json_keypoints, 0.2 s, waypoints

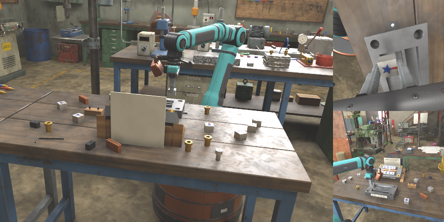R 353 -106 106, 0 0 -100, 98 21 0, 35. Base. Camera 1651 324 524, -88 -31 -36, -35 94 5
{"arm": {"points": [352.4, -106.7, 225.7, 325.9, -112.1, 105.6, 379.8, -100.4, 105.8]}, "base": [0.0, 0.0, 0.000]}

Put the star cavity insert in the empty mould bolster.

{"arm": {"points": [347.2, -114.2, 212.7, 325.1, -119.0, 92.7, 369.3, -109.9, 92.7]}}
